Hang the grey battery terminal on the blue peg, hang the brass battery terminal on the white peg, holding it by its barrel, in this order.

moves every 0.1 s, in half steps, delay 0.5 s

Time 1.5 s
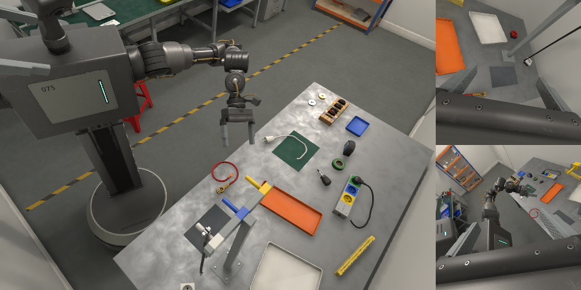C554 R424582359573549549540528413110e309571341 L535691386512559420415464461110e528675497

hold
B501500504
B504500515
B508500531
L503502500 B512500546
L504502501 B516501558
B518501567
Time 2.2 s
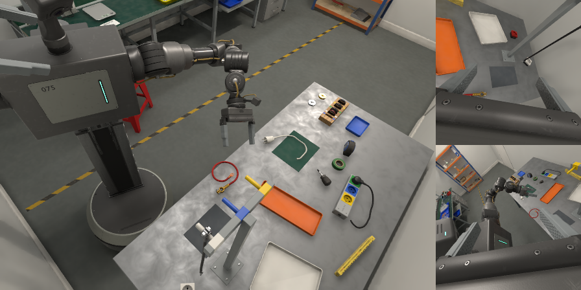C554 R424582360572549549540528413110e309571340 L535691386512559420415464461110e528675497

R504500501 B520501573
L500500503 B520501575
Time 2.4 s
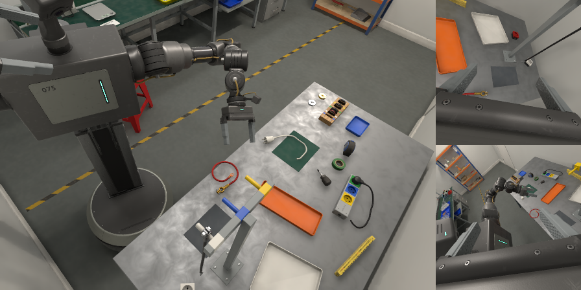C554 R427581360571548552544527414110e313571336 L537691391515558420417464458110e526675501

B520501575
B518501571
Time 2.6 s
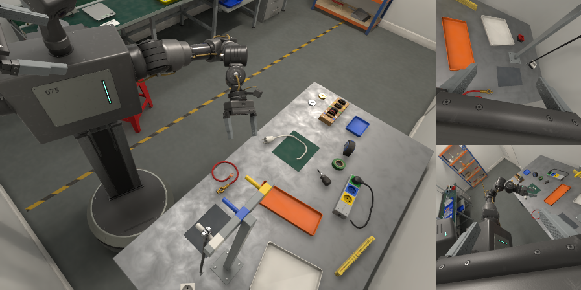C554 R434582360566549557550528418110e323571327 L541691400522559422421464451110e521675509

B517501563
B514501551
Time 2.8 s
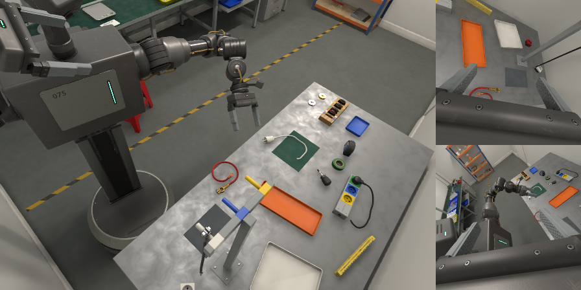C554 R444582361560549564559528424110e336571317 L546691413530559425426464443110e514675519

L498500499 B510501537
L497498497 B506500522
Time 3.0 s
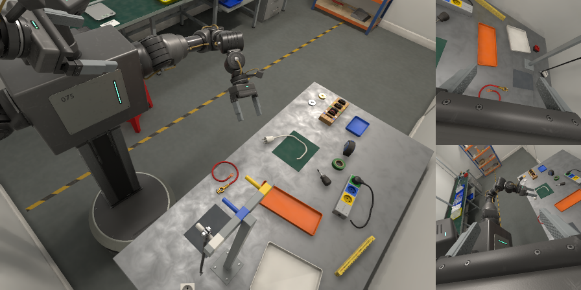C554 R453582364552549570567528431110e351571309 L549691426538559428433464435110e505675529

R493498499 L497498497
L497498497
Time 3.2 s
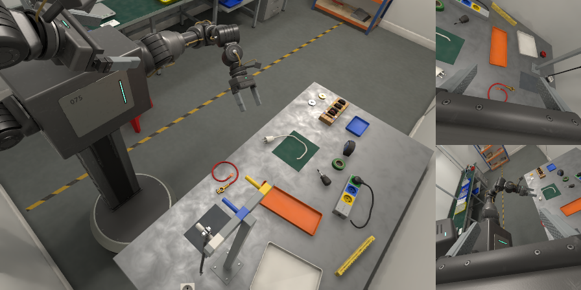C554 R461582368545549575573528437110e364571302 L550691439544559432440464429110e497675536

hold
hold
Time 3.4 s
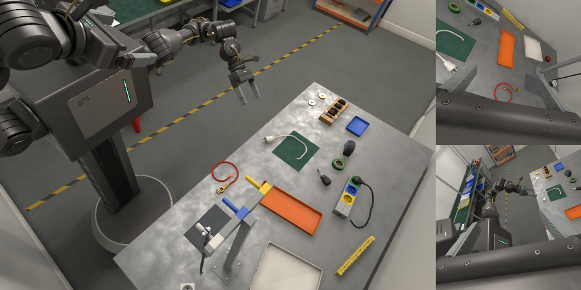C554 R466582370541549577577528442110e373571299 L551691446548559435444464426110e491675540

L501500498
hold
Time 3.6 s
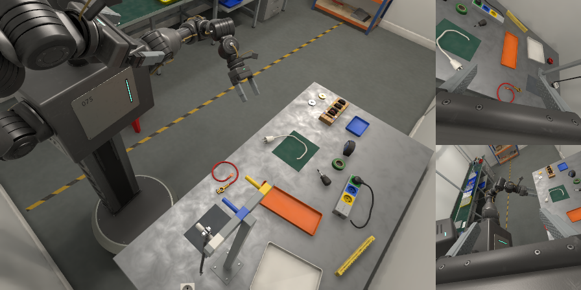C554 R467582371540549578577528443110e375571298 L551691448549559436445464425110e490675541

hold
R498500499
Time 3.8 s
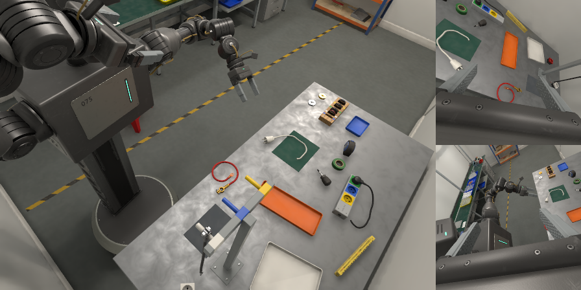C554 R466581370540549578577528443110e375571298 L550691447549559436445464425110e490675541

hold
hold
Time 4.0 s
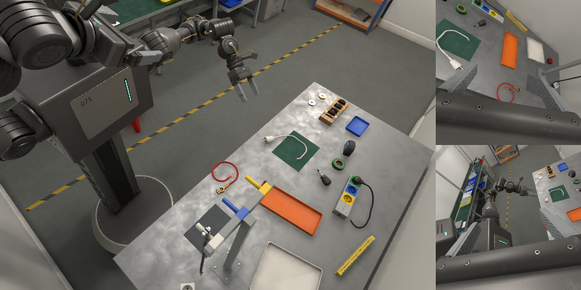C554 R466582370540549578577528443110e375571298 L550691447549559436445464425110e490675541

R511512493503504505460e509508489
R523524488507510511460e516516477
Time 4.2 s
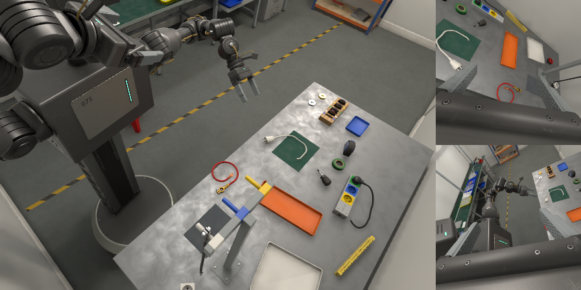C554 R466582370540549578577528443110e375571298 L550691447549559436445464425110e491675541

R539544475510518516460e524526468
R552560465512526520460e523524472
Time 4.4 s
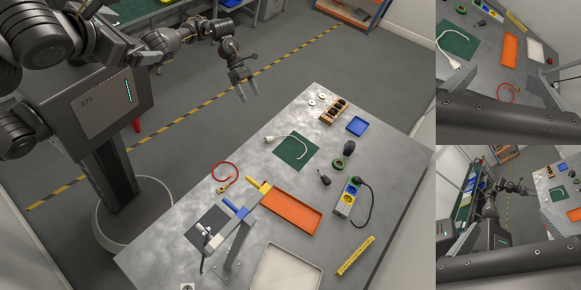C554 R466582370540549578577528443110e375571298 L550691447549559436445464425110e491675541

R559570456512536520460
R559576450509542520466
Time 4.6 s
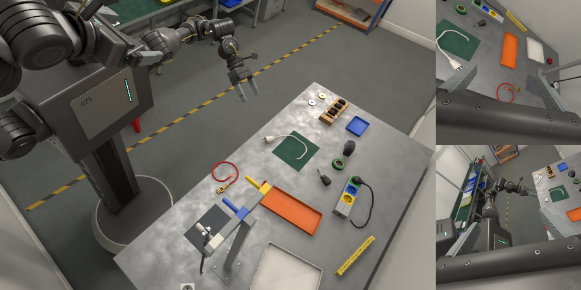C554 R467582370540548578576529442106e375571297 L550691447549559436445464425110e491675541

R556580447505548519500e508508491
R554582441502550517500
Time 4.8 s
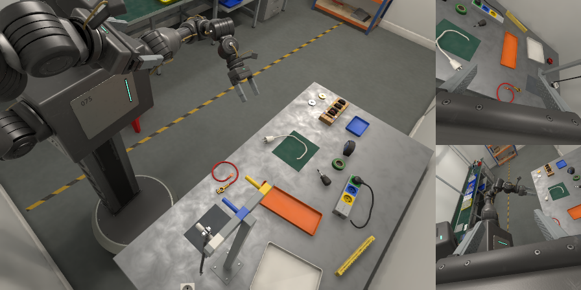C554 R471587368542548577571535439077e378574294 L550691447549559436445464425110e491675541

R550582435499552514500e511504496
R546582431496554512500e516500500
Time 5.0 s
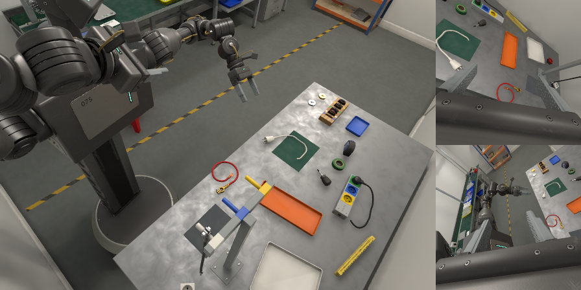C554 R477594363547548574560543433051e380576292 L550691447549559436445464425110e491675541

R541584428491554511500e518492512
R538584425487554510500e527488517
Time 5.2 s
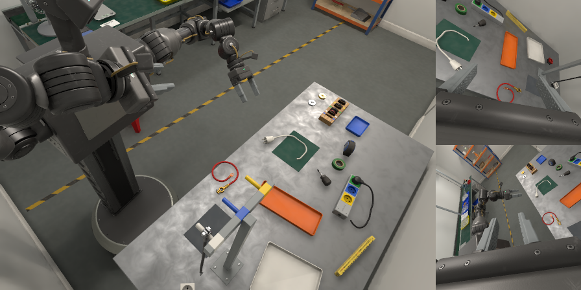C554 R483602358555550567545549425032e381577291 L550691447549559436445464425110e491675541

R533582424482556509500e538486523
R528580422478558508500e548480536
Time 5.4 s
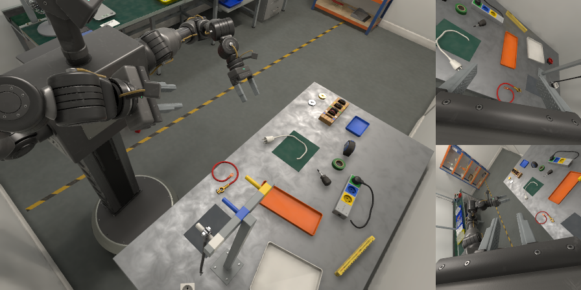C554 R488611351564553556528551419032e382577290 L550691447549559436445464425110e491675541

R519576420474558507500e558480542
R511568424468554505500e567474557
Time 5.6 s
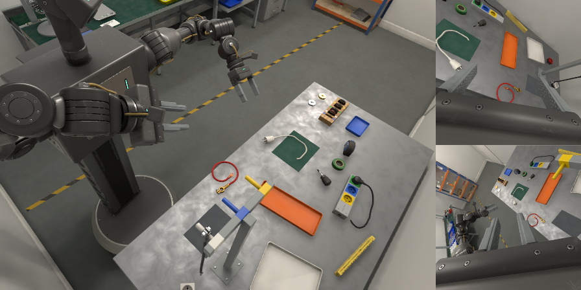C554 R493620344571557541510550414032e384577291 L550691447549559436445464425110e491675541

R501562426463552504500e579474567
R493554430459550503500e587480576
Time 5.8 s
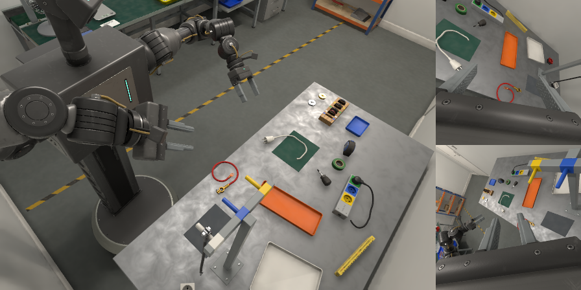C554 R496628336575561524491545411032e388576292 L550691447549559436445464425110e491675541

R488542436459542500500e587484586
R486534442460536498500e585494582
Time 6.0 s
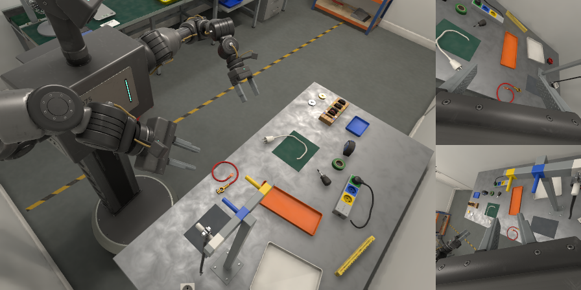C554 R499637327576565503472537411032e393574296 L550691447549559436445464425110e491675541

R485522455466526498500e574506558
R490512471477516499500e552512537
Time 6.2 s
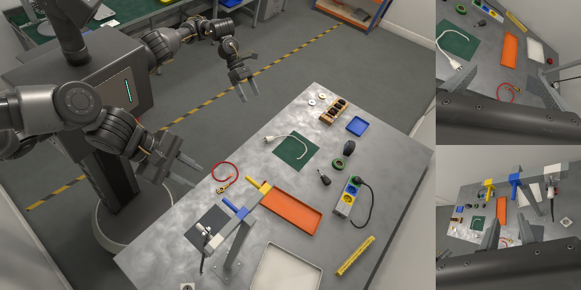C554 R499643319574565481455525414032e401572303 L550691447549559436445464425110e491675541

R494504485488508498500
R495502493496504499500
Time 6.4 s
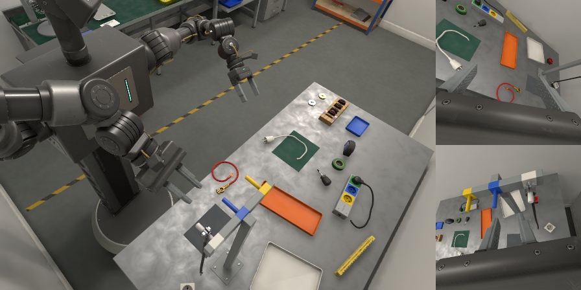C554 R498648313569561461442513419032e410570310 L550691447549559436445464425110e491675541

hold
R499500502
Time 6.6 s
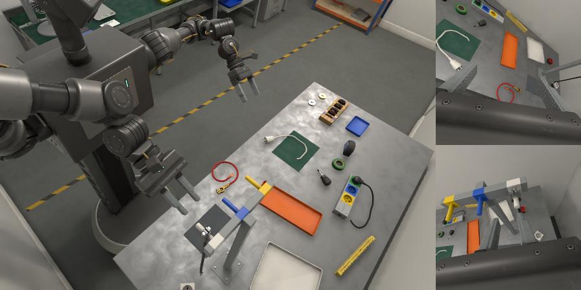C554 R496651308565555447435504424032e418571316 L550691447549559436445464425110e491675541

hold
hold
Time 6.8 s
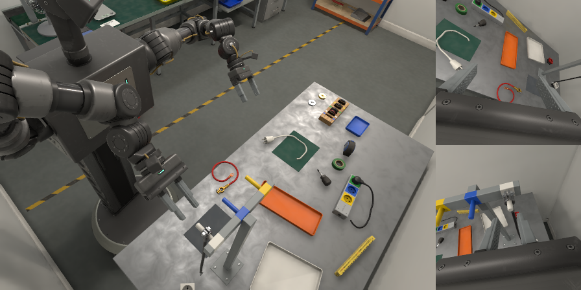C554 R496651306563552442432500426032e421572319 L551691447549559436445464425110e491675541

R506514492
R515528484
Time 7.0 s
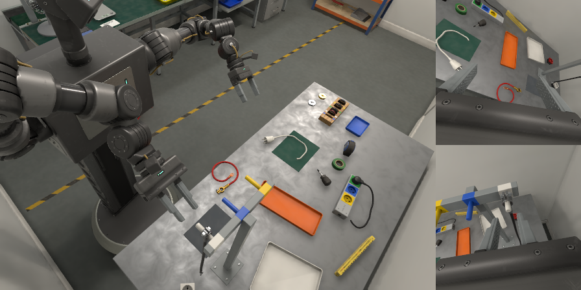C554 R495652306563551442432500427032e421572319 L550691447549559436445464425110e491675541

R527540473
R535544467498500499500
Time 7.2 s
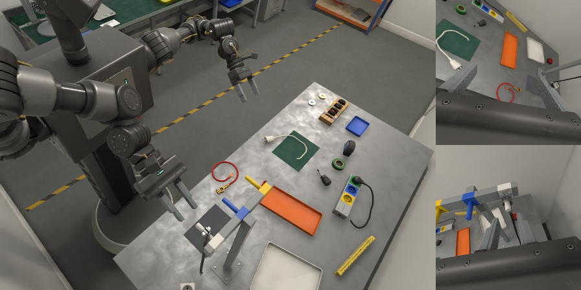C554 R495652306563551441432500427032e421572320 L550691447549559436445464425110e491675541

R537542463
R533532465
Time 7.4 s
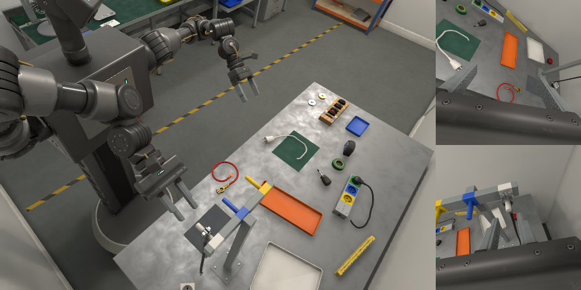C554 R496652305563551441432500427032e422572319 L550691447549559436445464425110e491675541

R527522473
R519518480
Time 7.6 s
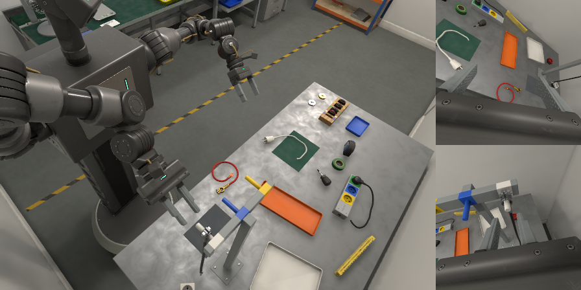C554 R498656303563551441432500427032e425575317 L550691447549558436445464425110e491675541

R512510489
R504502495
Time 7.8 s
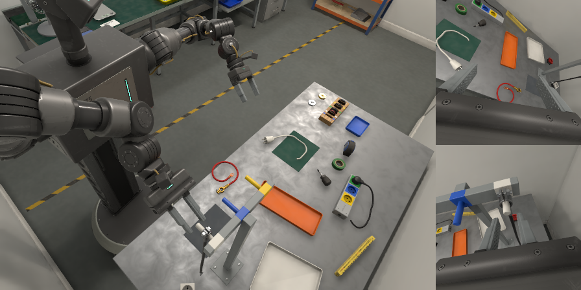C554 R503661299563551441432500427032e429580313 L550691447549559436445464425110e491675541

hold
hold
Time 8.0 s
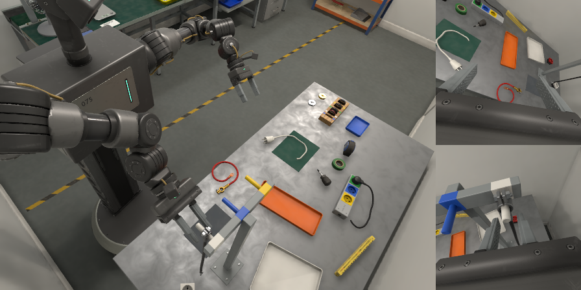C554 R506664296563551441432500427032e431583310 L551691447549559436445464425110e491675541

hold
hold
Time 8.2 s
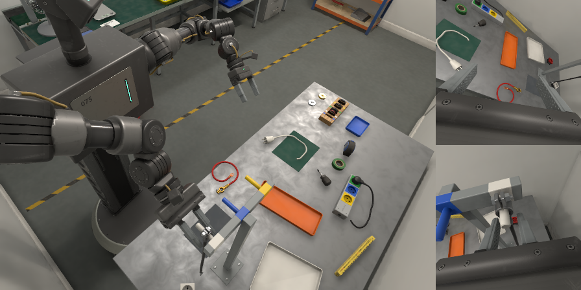C554 R507665295563551441432500427032e432585309 L550691447549559436445464425110e491675541

R500500500500500500468
hold
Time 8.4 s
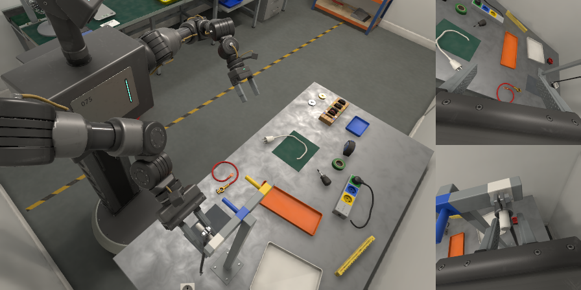C554 R507665294563551441432500427032e431585309 L550691447549559436445464425110e491675541

hold
hold
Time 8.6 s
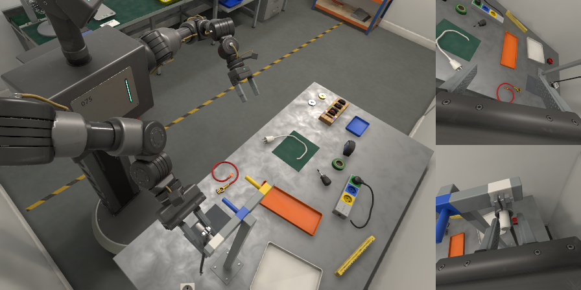C554 R507665295563551441432500427032e431585309 L550691447549559436445464425110e491675541

hold
hold
hold
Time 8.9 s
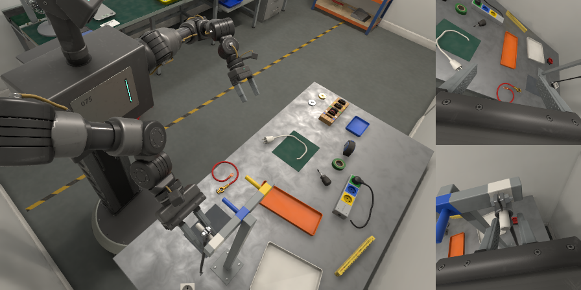C554 R507665294563551441432500427029e431585309 L550691447549559436445464425110e491675541

hold
hold
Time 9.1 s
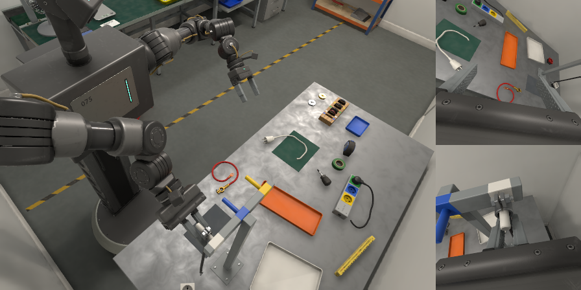C554 R507665294563551441432500427012e431585309 L550691447549559436445464425110e491675541

hold
hold
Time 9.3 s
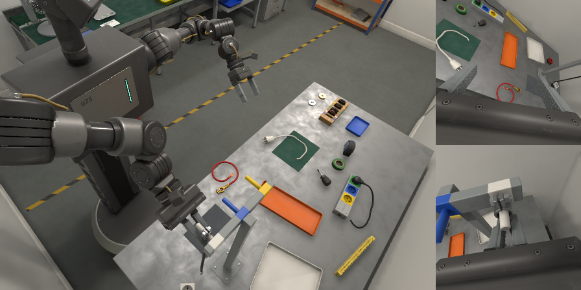C554 R507665294563551441432500427012e431585309 L550691447549559436445464425110e491675541

hold
hold
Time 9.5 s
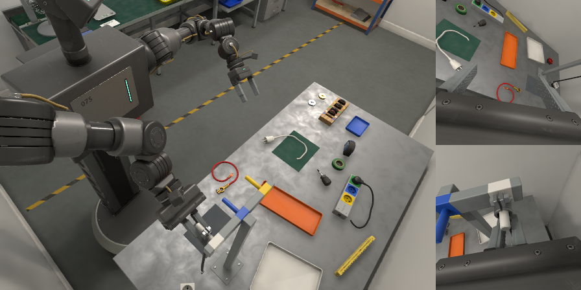C554 R507665294563551441432500427012e431585309 L550691447549559436445464425110e491675541

R488498511
R474496523e497482523
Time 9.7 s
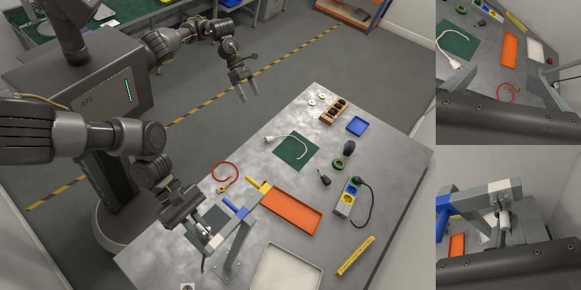C554 R507665294563551441432500427012e431585309 L550691447549559436445464425110e491675541

R461496535e497474536
R457496543e501476542
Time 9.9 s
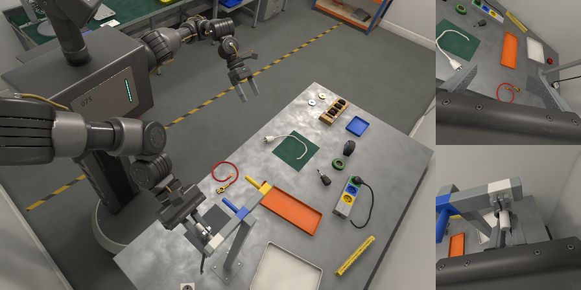C554 R507665294563551441432500427012e431585309 L550691447549559436445464425110e491675541

R474498551e514482553
R499498556e523488557
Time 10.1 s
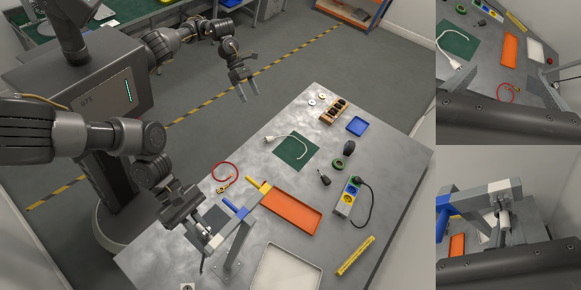C554 R507665295563551441432500427012e431585309 L550691447549559436445464425110e491675541

R524500553e530498555
R541500551e530506548
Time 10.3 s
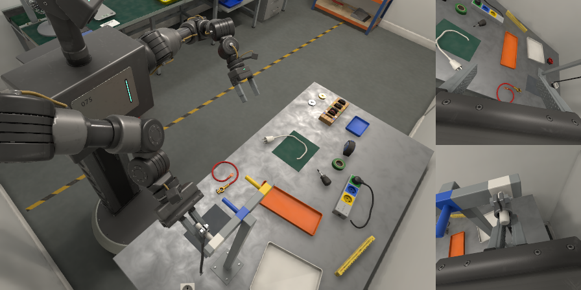C554 R504665297563551441432500427012e431582313 L551691447549559436445464425110e491675541

R546500545e528510541
R545498539e525512536
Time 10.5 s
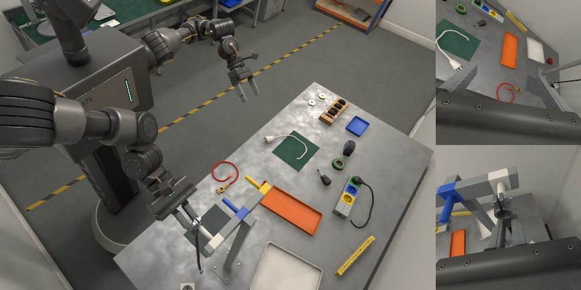C554 R500664302563551441432500427012e432580318 L550691447549559436445464425110e491675541

R539498532e521510528
R531498525
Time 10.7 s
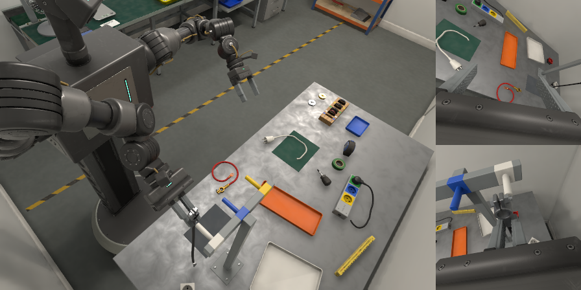C554 R500664308563551441432500427012e435580324 L550691447549559436445464425110e491675541

R519498515
hold
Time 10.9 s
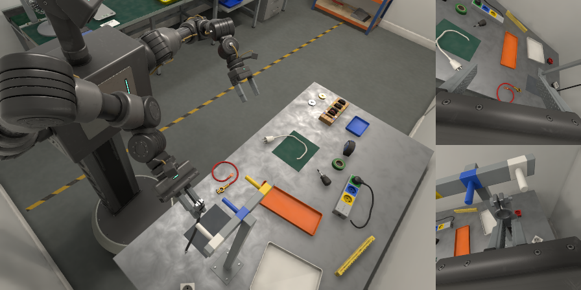C554 R505665313563551441432500427012e438581329 L551691447549559436445464425110e491675541

hold
hold
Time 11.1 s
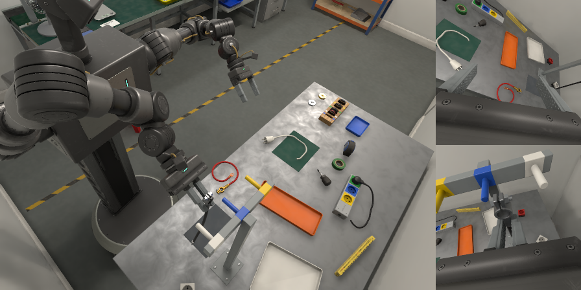C554 R510665317563551441432500427012e441582332 L551691447549559436445464425110e491675541

hold
hold
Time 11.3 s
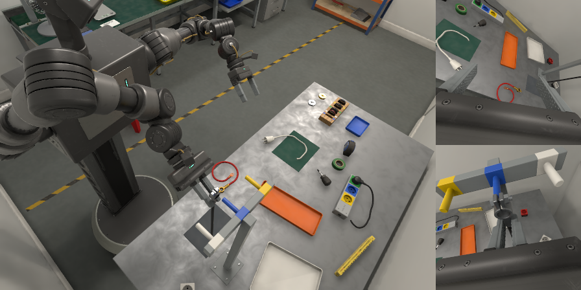C554 R513664320563551441432500427012e442583333 L550691447549559436445464425110e491675541

R497498500
hold
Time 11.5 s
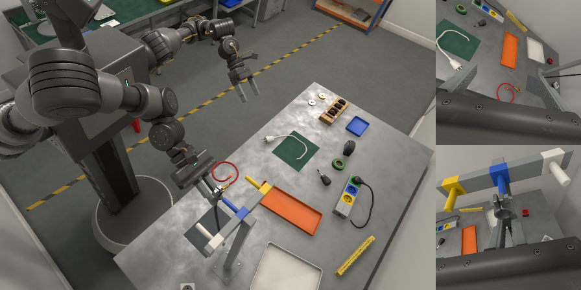C554 R513665320563551441432500427012e442583333 L551691447549559436445464425110e491675541

hold
hold
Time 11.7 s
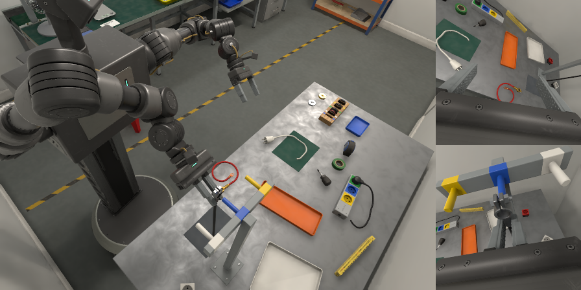C554 R513664320563551441432500427012e442583333 L550691447549559436445464425110e491675541

hold
R500498500
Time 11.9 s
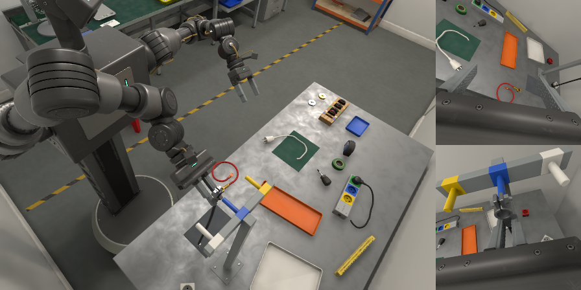C554 R513664320563551441432500427012e442583333 L550691447549559436445464425110e491675541

hold
hold
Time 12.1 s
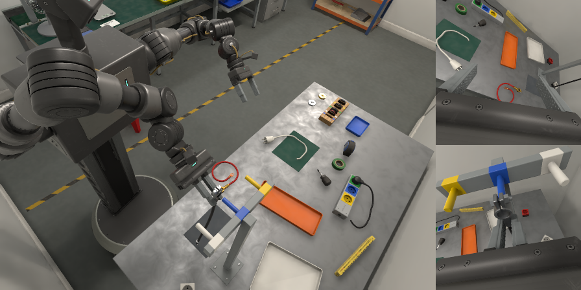C554 R513664320563551441432500427012e442583333 L550691447549559436445464425110e491675541

hold
hold
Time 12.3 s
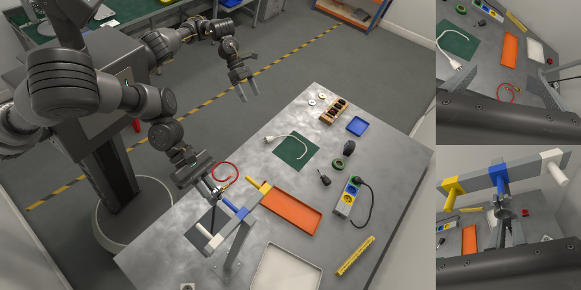C554 R513664320563551441432500427012e442583333 L550691447549559436445464425110e491675541

hold
hold
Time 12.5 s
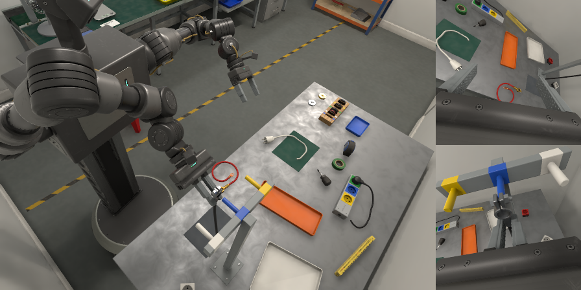C554 R513664320563551441432500427012e442583333 L550691447549559436445464425110e491675541

hold
hold
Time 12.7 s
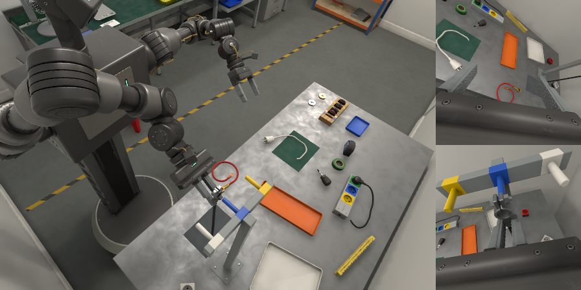C554 R513664320563551441432500427012e442583333 L550691447549559436445464425110e491675541

hold
hold
